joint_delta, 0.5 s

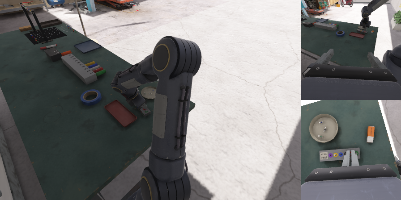R joints 33 19 9 105 -57 61 120, 355 -496 48, -16 -42 -89, -93 36 0, 4. L joints -5 8 -6 113 56 60 62, 420 69 236, 20 -89 -40, -98 -18 -10, 110. Torso joints 453. Camera 18 -68 630, 40 -58 -70, -82 -57 0

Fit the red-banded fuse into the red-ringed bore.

R501511495503491488511496
